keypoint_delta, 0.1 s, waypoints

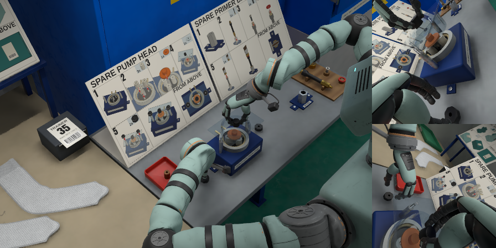R 122 1009 1001, 0 100 0, -99 0 10, 14, tips 12 25 104, 20 51 105, 5 52 105. L 27 1106 896, 0 100 0, -10 0 -100, 34, tips 13 -16 104, 20 -62 105, 6 -63 105. Base. Camera 1160, -2 71 70, 100 3 0

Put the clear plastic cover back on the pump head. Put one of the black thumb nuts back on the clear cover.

R498505501485500502513499498t502516495i499492497m500492497 L500500500500500504499500495t500500500i500500500m500500500 B500501500
